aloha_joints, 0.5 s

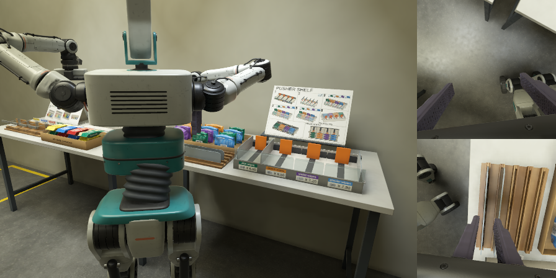R joints 115 53 -112 121 -78 81 12, 383 -218 163, 0 0 -100, 79 -61 0, 28. L joints -23 125 35 108 123 -88 34, 395 335 291, 0 0 -100, 0 -100 0, 128. Torso joints 362. Base. Camera -913 -91 531, 94 -14 -30, -14 -99 2
[-0.395, 2.174, 0.616, 1.879, 2.139, -1.528, 0.599, 1.00, 2.002, 0.920, -1.955, 2.109, -1.364, 1.416, 0.214, 0.22, 0.362, 0.000, 0.000, 0.000]

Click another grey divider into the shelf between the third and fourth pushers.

[-0.402, 2.184, 0.619, 1.876, 2.142, -1.524, 0.602, 1.00, 2.004, 0.928, -1.955, 2.115, -1.366, 1.416, 0.213, 0.22, 0.362, 0.000, 0.000, 0.058]
